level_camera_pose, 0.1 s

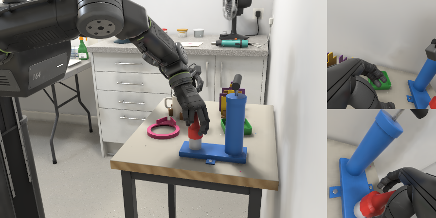R 76 361 803, 0 100 0, 46 0 -89, 54, tips 10 5 104, 21 71 106, 6 72 106, -8 34 50, -18 33 46. L 75 313 988, 10 58 -81, -99 0 -12, 36, tips 12 -15 104, 20 -63 105, 5 -64 105, -8 -34 56, -18 -33 50. Base. Camera 1292, -1 36 93, 100 3 0
R519590451500600500546500411054t500500500i500500500m500500500r500500500l500500500 L519578497510558419401500488036t500500500i500500500m500500500r500500500l500500500 B500500500

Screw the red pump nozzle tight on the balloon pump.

R518578450502600501547500412071t501493500i499509500m500509500r500500502l500500501 Lr500499500
